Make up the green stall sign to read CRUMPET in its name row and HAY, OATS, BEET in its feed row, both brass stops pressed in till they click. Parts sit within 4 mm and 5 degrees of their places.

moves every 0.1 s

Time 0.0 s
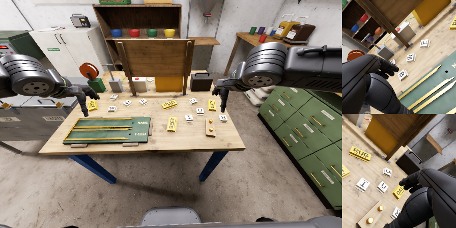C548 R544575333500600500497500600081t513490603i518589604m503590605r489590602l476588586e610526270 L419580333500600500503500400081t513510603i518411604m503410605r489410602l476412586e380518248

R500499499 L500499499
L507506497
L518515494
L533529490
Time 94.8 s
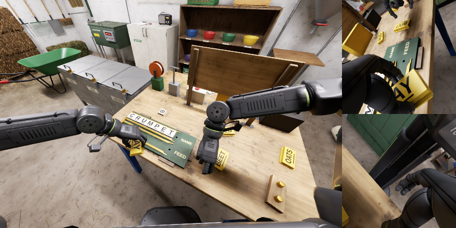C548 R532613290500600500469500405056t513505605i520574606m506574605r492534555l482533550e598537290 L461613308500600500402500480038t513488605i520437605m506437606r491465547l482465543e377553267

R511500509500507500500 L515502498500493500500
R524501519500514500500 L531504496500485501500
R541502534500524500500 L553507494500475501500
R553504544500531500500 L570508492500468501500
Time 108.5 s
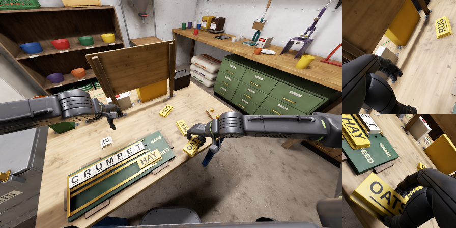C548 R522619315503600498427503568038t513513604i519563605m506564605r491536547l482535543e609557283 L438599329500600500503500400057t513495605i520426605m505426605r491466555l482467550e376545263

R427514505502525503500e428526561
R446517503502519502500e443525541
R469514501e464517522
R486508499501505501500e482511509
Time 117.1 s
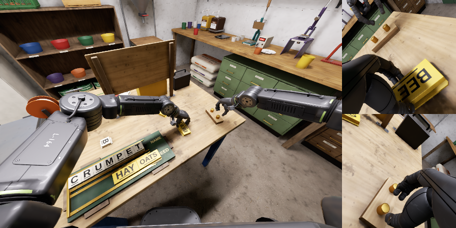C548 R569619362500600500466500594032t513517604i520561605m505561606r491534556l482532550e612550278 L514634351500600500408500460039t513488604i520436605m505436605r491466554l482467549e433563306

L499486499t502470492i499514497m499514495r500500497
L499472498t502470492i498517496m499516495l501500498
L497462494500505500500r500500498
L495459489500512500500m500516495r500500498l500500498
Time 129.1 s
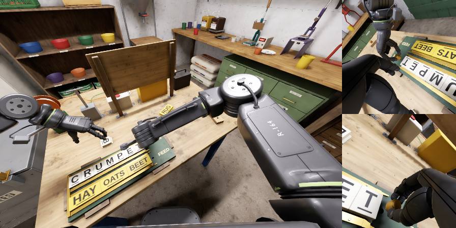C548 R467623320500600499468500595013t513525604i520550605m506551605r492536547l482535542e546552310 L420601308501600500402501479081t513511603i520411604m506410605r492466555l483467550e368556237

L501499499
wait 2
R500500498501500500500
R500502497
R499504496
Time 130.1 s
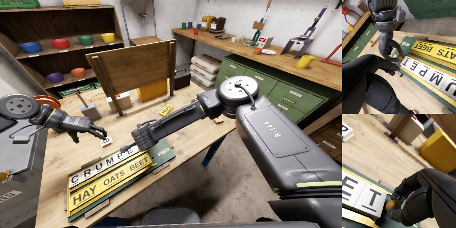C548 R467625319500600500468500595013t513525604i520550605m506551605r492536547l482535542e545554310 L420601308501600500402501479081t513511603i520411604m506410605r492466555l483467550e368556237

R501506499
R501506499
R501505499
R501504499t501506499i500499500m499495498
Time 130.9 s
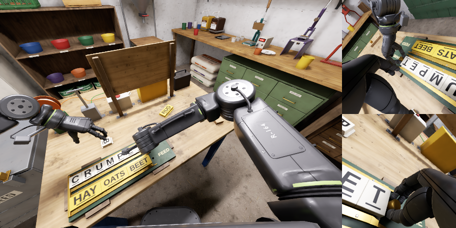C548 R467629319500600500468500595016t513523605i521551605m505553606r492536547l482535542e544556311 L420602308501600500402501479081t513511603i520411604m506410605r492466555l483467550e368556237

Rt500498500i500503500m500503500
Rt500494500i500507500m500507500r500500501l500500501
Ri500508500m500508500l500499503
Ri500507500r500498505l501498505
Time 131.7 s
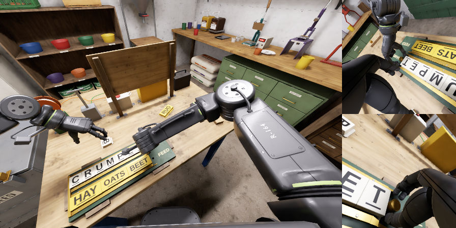C548 R467629319500600500468500595032t513517605i520562605m505562606r492533553l482532548e544556310 L420602308501600500402501479081t513511603i520411604m506410605r492466555l483467550e368556237

R498483506
R495487514l500500501
R495496517r500501501
R497504513
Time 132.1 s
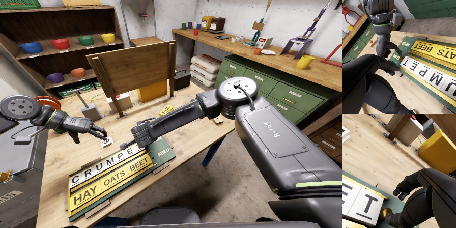C548 R466625323500600500468500595032t513517605i520561605m505562606r492534555l482532549e544554311 L420602308501600500402501479081t513511603i520411604m506410605r492466555l483467550e368556237

R499508507
R500510502
R501511500e496506500
R501514500e495506500
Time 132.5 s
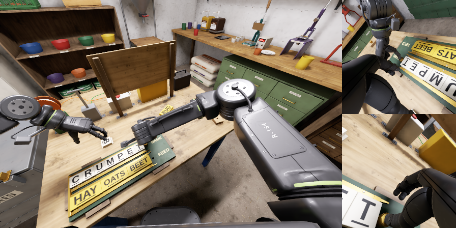C547 R465627325500600500468500595033t513516605i520561605m505562606r492534555l482532550e543556311 L419602308501600500402501479081t513511603i520411604m506410605r492466555l483467550e368557238

R501515500
Rt500501500
Rt501502500
hold
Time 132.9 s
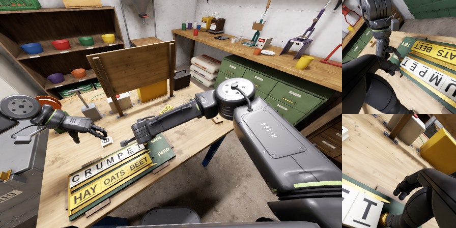C547 R464627325500600499468501595033t511516603i520561605m505562606r492534555l482532550e543555312 L419602308501600500402501479081t513511603i520411604m506410605r492466555l483467550e368557239

Rt502502501
Rt502502502
R503510501
R504498501t503502502
R507486503
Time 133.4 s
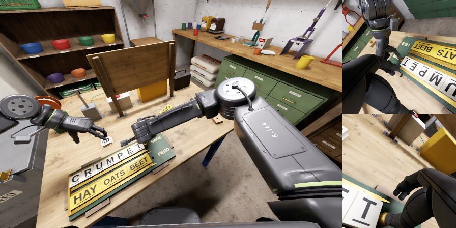C547 R465626325500600498468502595032t513517605i520561605m505562606r492534555l482532550e543555311 L419602308501600500402501479081t513511603i520411604m506410605r492466555l483467550e368556238

R517479509 L501499501
R530475515t500501500
R549482523t499499499e548482498
R564490531e558487495
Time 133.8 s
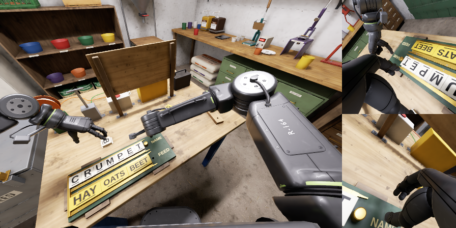C548 R475620330500600500468500595031t514518605i520561605m505562606r492534555l482532550e553550311 L420601308501600500402501479081t513511603i520411604m506410605r492466555l483467550e369556237

R573497537e567489490
R577499540e567494486
R578500540e566494481
R578499540500499499500
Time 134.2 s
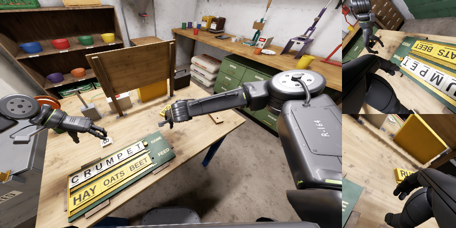C548 R499620343500600500468500595032t513517604i520561605m505562606r492534555l482532550e574547306 L419601308501600500402501479081t513511603i520411604m506410605r492466555l483467550e368556237

R578499539
R578499540e549499475
R578499540e541498476
R578499540e535497477
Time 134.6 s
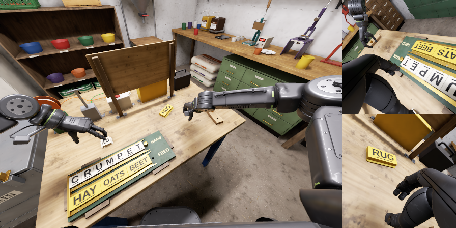C548 R524620356500600500467500594032t513517604i520561605m505562606r492534555l482532550e591547298 L419601308501600500402501479081t513511603i520411604m506410605r492466555l483467550e368556237

R578499540e528498480
R578499540501500500500e522502484
R576499540501499500500e517505487
R572499537e512508491
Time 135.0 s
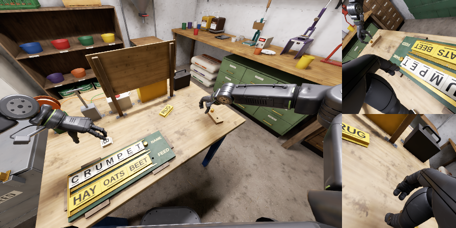C548 R549620369500600500466500594032t513517604i520561605m505562606r492534555l482532550e599547292 L419601308501600500402501479081t513511603i520411604m506410605r492466555l483467550e368556237

R561499531e508510494
R547499523e504510498
R528499513
hold
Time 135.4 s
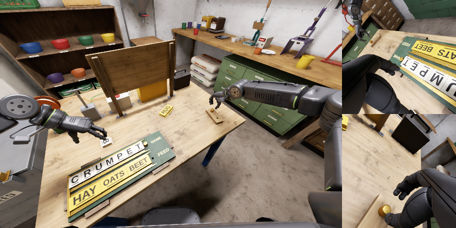C548 R563620376500600500466500594032t513517604i520561605m505562606r492534555l482532550e601550291 L419601308501600500402501479081t513511603i520411604m506410605r492466555l483467550e368556237

R504499501
hold
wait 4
R499500498
hold
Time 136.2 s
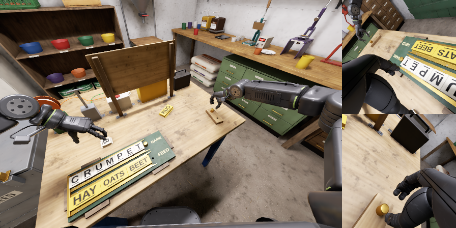C548 R564620377500600500466500594032t513517604i520561605m505562606r492534555l482532550e601550291 L419601308501600500402501479081t513511603i520411604m506410605r492466555l483467550e368556237

hold
hold
R500501499
R500508500
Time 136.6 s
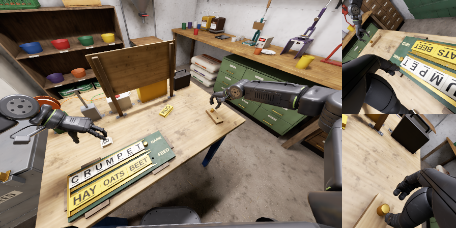C548 R564620377500600500466500594032t513517604i520561605m505562606r492534555l482532550e601550291 L419601308501600500402501479081t513511603i520411604m506410605r492466555l483467550e368556237

R500515500
R500519500
R500518500t499502500i500498500m500496499
R500517499t499505500i500495500m500494499
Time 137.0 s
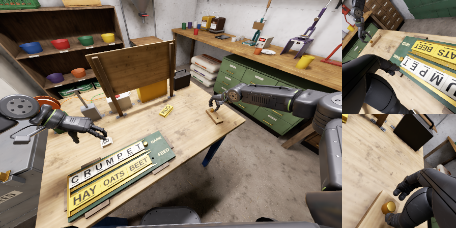C548 R564626377500600500466500594030t513518604i520560605m505560605r492534555l482532550e600552292 L419601308501600500402501479081t513511603i520411604m506410605r492466555l483467550e368556237

R500515499
Rt500504500i500495500m500495500
R500505499t500504500i500495500m500496500
Rt500504500i500495500m500496500
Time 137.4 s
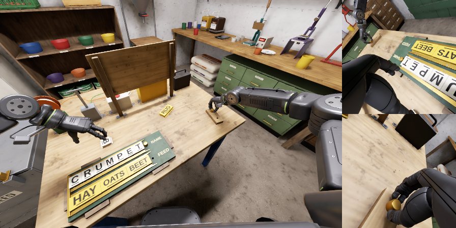C548 R564629377500600500466500594018t512523604i520554605m505554605r492534555l482532550e600555292 L419601308501600500402501479081t513511603i520411604m506410605r492466555l483467550e368556237

Rt500504500i500495500m500496500
Rt500502500i500495500m500496500
Rt500501500i500499500m500499500
Rt501507498i500498499m500498499
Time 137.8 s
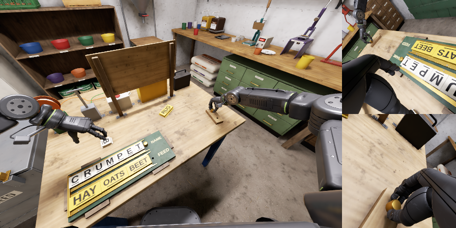C548 R564629377500600500466500594015t512524605i520551606m505552605r492534555l482532550e600555293 L419601308501600500402501479081t513511603i520411604m506410605r492466555l483467550e368556237

Rt501512496i499496498m500496498r500500497l500501498
Rt501514496i499494498m500495498l501500498
R501498499m499494497l501500498
R501490499t501513496i499493498m499493497r499500498l500500498
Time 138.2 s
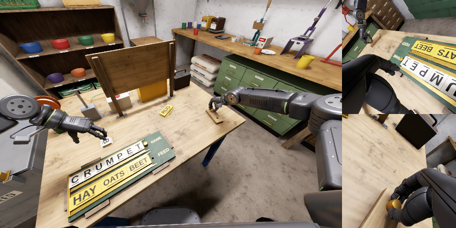C548 R564629377500600500466500594013t513526604i520550605m505552605r492534552l483533547e600555293 L419601308501600500402501479081t513511603i520411604m506410605r492466555l483467550e368556237

R500481499t501511497i499494498m500494498r499500498l500500498
R498471497t501509498i499496499m500496499r500500498l500500498
R494466494m500495498r500500498l500501498e504482495
R482472483t501510497i499495498r500500498
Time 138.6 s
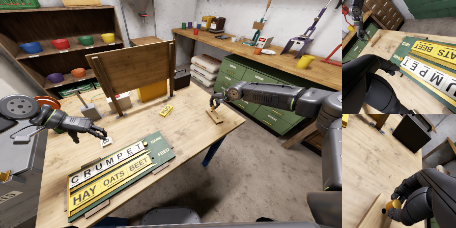C548 R563621376500600501466500594013t513526604i520551605m505552605r492534550l482533545e601551291 L419601308501600500402501479081t513511603i520411604m506410605r492466555l483467550e368556237

R469482471t501511497i499494498m500494497r500501498l500501498e506487493
R453491457t501513496m500493497r500501498e506491493
R441496448i499494498l500501499
R434498442499501501500r500501499
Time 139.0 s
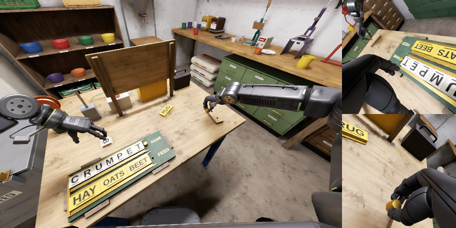C548 R548617363501600500466500594013t513526604i520550605m505552605r492535548l482534543e603547289 L419601308501600500402501479081t513511603i520411604m506410605r492466555l483467550e368556237

R431499439
R431499438
R431499438e478501519
R430499438e468501525
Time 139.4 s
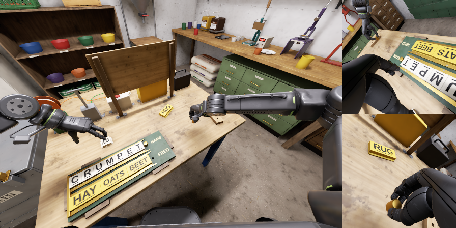C548 R525617344500600500467500594012t513526604i520550605m505552605r492536547l482535543e600547292 L419601308501600500402501479081t513511603i520411604m506410605r492466555l483467550e368556237

R430500438e460502529
R431500438500500500500e449500532
R431499438e438498533
R431499438500501501500e423488531
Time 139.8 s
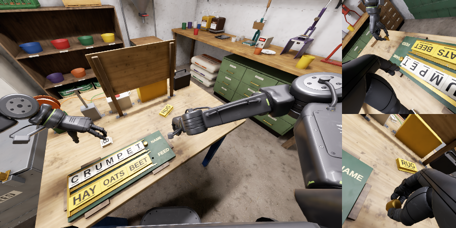C548 R502617324501600500467500594012t513526604i520550605m505552605r492536547l482535543e585547302 L419601308501600500402501479081t513511603i520411604m506410605r492466555l483467550e368556237

R432499439e411475525
R438501443e407471515
R446504450e411472505
R462513463e433488501
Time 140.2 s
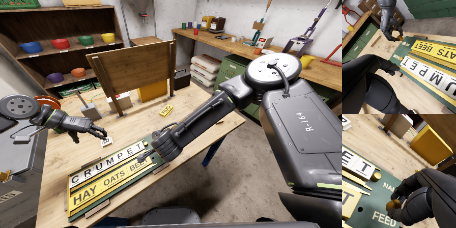C548 R482618307500600500468500595012t513526604i520550605m505552605r492536547l482535543e556539309 L419601308501600500402501479081t513511603i520411604m506410605r492466555l483467550e369556237

R477519476e454503500
R490518488e477510501
Re490508501
R500503498500500500500
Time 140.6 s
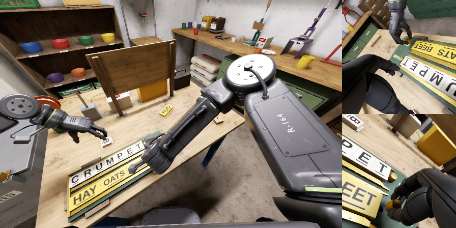C548 R478623303500600500468500595012t513526604i520550605m505552605r492536547l482535543e544540309 L420601308501600500402501479081t513511603i520411604m506410605r492466555l483467550e368556237

R500500499
hold
hold
R500500499
R500502498
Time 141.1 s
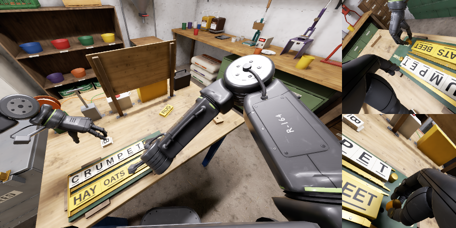C548 R478623303500600500468500595012t513526604i520550605m505552605r492536547l482535543e544540309 L420601308501600500402501479081t513511603i520411604m506410605r492466555l483467550e368556237

R498504497
R498505497
R499506498
R500506499
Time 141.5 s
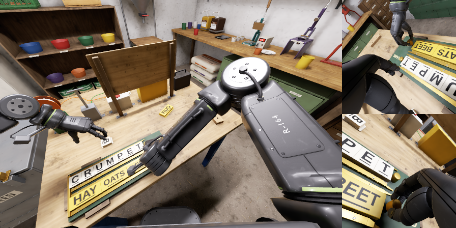C548 R477625302500600500468500595012t513526604i520550605m505552605r492536547l482535543e543542309 L420601308501600500402501479081t513511603i520411604m506410605r492466555l483467550e368556237

R501507499
R501507499
R501506499
R501505499
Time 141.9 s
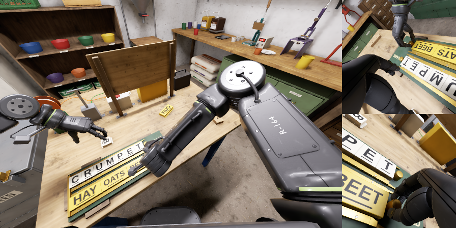C548 R477627302500600500468500595012t513526604i520550605m505552605r492536547l482535543e542544309 L420601308501600500402501479081t513511603i520411604m506410605r492466555l483467550e368556237

R501504499t501512496
R501503499t500506498i499497499m500497499
R501503499t500499500i500501500m500501500
hold
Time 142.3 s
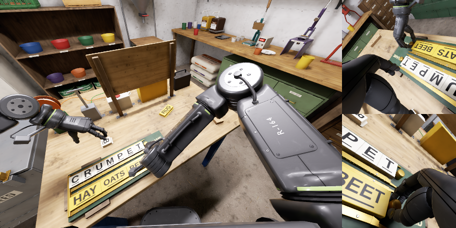C548 R477629302500600500468500595014t513525604i520551605m505552605r492536547l482535543e542545309 L420601308501600500402501479081t513511603i520411604m506410605r492466555l483467550e368556237

R501501499t500499500i500502500m500502500
Rt500498500i500502500m500502500
Rt500497500i500503500m500503500
Rt500493500i500509500m500507500r500499503l500499503
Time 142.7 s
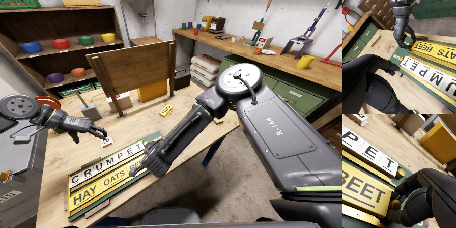C548 R477629302500600500468500595019t512523604i520553605m505555605r492536547l482535543e542545310 L420601308501600500402501479081t513511603i520411604m506410605r492466555l483467550e368556237

hold
Rt500496500r500498504l501498503
Rm500502500r500499505l501499504
hold
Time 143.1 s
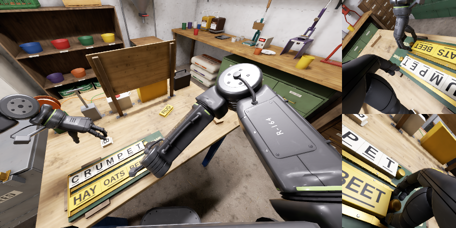C548 R477629302500600500468500595032t512517604i520561605m505561605r492533552l482533547e542545310 L420601308501600500402501479081t513511603i520411604m506410605r492466555l483467550e368556237

R502499499
Rr500500501l500500501
Rr500500501l500500501
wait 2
R500491501
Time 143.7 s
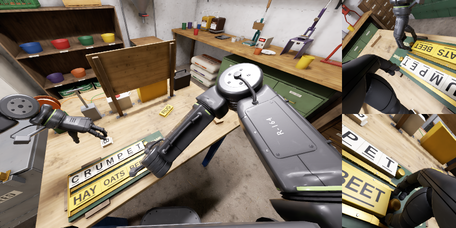C548 R477629302500600500468500595032t512517604i520561605m505562605r492534555l482533550e542545310 L420601308501600500402501479081t513511603i520411604m506410605r492466555l483467550e368556237

R499484503
R497484511
R495491518e504491499
R495500517
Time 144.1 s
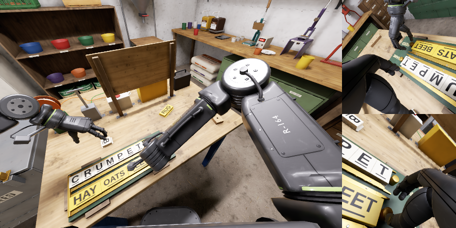C548 R476625306500600500468500595032t512517604i520561605m505562605r492534555l482533550e544542309 L419601308501600500402501479081t513511603i520411604m506410605r492466555l483467550e368556237

R497507511
R499510504
R500511501
R501514499
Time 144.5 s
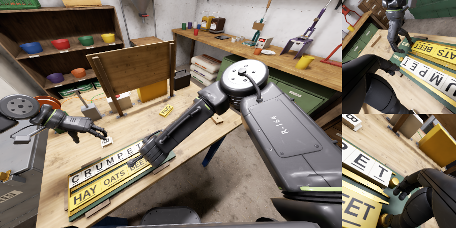C547 R475627308500600500468500595034t512515604i520561605m505562605r492534555l482533550e543543310 L419601308501600500402501479081t513511603i520411604m506410605r492466555l483467550e368556238

R502517499t501502500
hold
R502516501t502502501
Rt503501502
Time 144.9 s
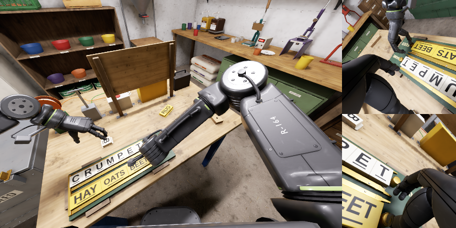C547 R475627309500600498468502595032t511517603i520561605m505562605r492534555l482533550e543544311 L419602309501600500402501479081t513511603i520411604m506410605r492466555l483467550e368557239

hold
hold
Rt504502503
R502508501t504495503i500507500m500506500
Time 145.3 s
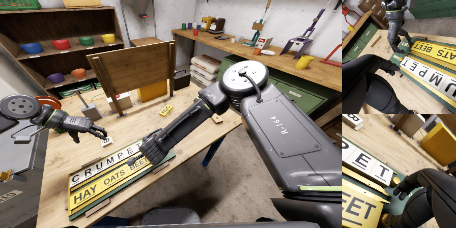C547 R475627309500600498468502595033t511516604i520562605m505562605r492534555l482533550e543544311 L419601309501600500402501479081t513511603i520411604m506410605r492466555l483467550e368557239

R503496501t505493502e499495499
R508484501503496500500t505492501m500505500e510485498
R518472500503490500500t504486500i500507500m500508500e527474496
R533465499502481501500t500485499i500512500m500512500e556475494
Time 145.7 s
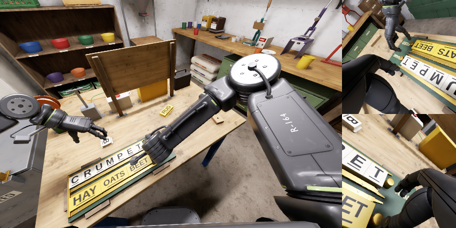C548 R478621308501600499462501593053t516506605i520571605m506571605r492534555l482533550e547540308 L420601308501600500402501479081t513511603i520411604m506410605r492466555l483467550e369556237

R550467500501472501500t497485499i500516500m500516500e583480488
R562473503500466500500t497486498i500515499m500516500e597480477
R569476505500462500500e598475463
R569476504500461500500e590471451
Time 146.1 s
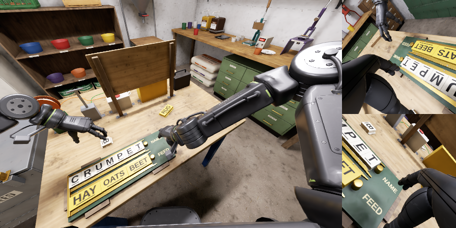C548 R497613310501600500431501572081t513490603i520589604m506589606r492534555l482533550e574532303 L419601308501600500402501479081t513511603i520411604m506410605r492466555l483467550e368556237

R567476502499461500500e579471444
R562477501499463500500e561472444
R554479503500468501500e548482450
R547480506501472502500e547506458
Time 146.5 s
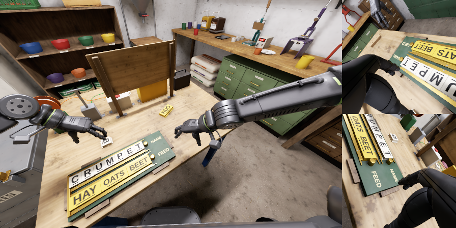C547 R517606310502600500408502539081t513489603i520589604m506590606r492534555l482533550e597524285 L419601308501600500402501479081t513511603i520411604m506410605r492466555l483467550e368556237

R541482506501475502500e547530466
R537485504500478501500e543542472
R530489501499482501500e531537479
R519494499
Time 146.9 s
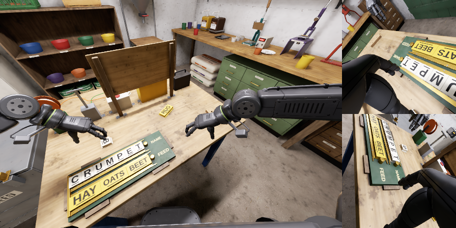C548 R528601312500600500401500517081t513489603i520589604m506590606r492534555l482533550e611534275 L419601308501600500402501479081t513511603i520411604m506410605r492466555l483467550e368556237

R509497499
hold
hold
hold
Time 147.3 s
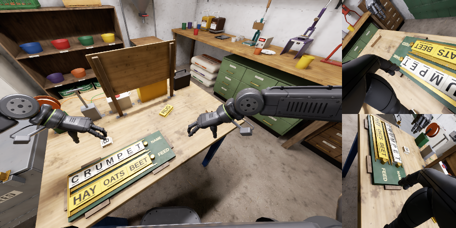C548 R529601312500600500401500515081t513489603i520589604m506590606r492534555l482533550e613537273 L419601308501600500402501479081t513511603i520411604m506410605r492466555l483467550e368556237

hold
hold
hold
hold
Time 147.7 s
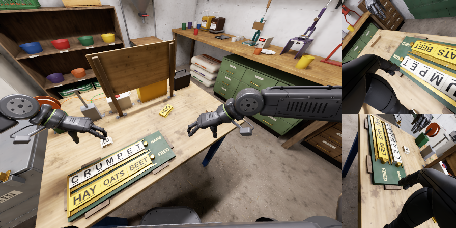C548 R529601312500600500401500515081t513489603i520589604m506590606r492534555l482533550e613537273 L419601308501600500402501479081t513511603i520411604m506410605r492466555l483467550e368556237

hold
hold
hold
hold
